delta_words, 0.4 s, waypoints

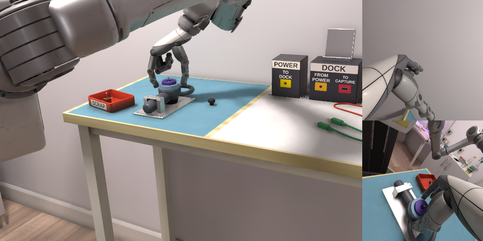R -56 320 1137, 0 100 0, -100 0 4, 40, tips 12 11 134, 17 85 135, 7 49 68, -11 47 60. L -459 78 1394, 99 -4 10, 9 -17 -98, 104, tips 9 10 133, 25 -112 135, 6 -113 135, -11 -113 131. Base. Camera 1185, -2 36 93, 100 7 0

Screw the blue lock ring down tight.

R down 1 ccw 40 close 1t500502500i500504500m500499507r500498506 L away 1 tipaway 0 B500500500
